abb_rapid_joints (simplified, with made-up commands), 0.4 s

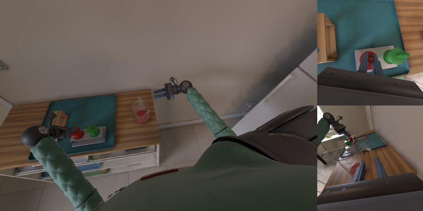R joints -1 27 -2 104 97 -67 108, 661 -247 142, 31 92 -25, 95 -32 -1, 28. L joints -1 -5 17 122 22 -98 135, 624 291 126, 45 -31 -84, -56 -83 0, 13. Torso joints 916. Base. Camera 125 -32 824, 53 -23 -82, -41 -91 0
T_ROB_R: MoveAbsJ [-1.4,27.1,-1.7,103.8,97.2,-67.3,108.1], v10, fine, tool0;
T_ROB_R: g_MoveTo 28.4;
T_ROB_L: MoveAbsJ [-0.8,-4.5,16.9,122.2,21.9,-97.8,135.2], v10, fine, tool0;
T_ROB_L: g_MoveTo 13.0;
Set_torso [915.6];
Set_base [0.0,0.0,0.0];

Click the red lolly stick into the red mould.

T_ROB_L: MoveAbsJ [-0.9,-4.5,16.9,122.2,21.9,-97.7,135.2], v10, fine, tool0;
T_ROB_L: g_MoveTo 40.4;
Set_base [0.2,0.2,0.0];
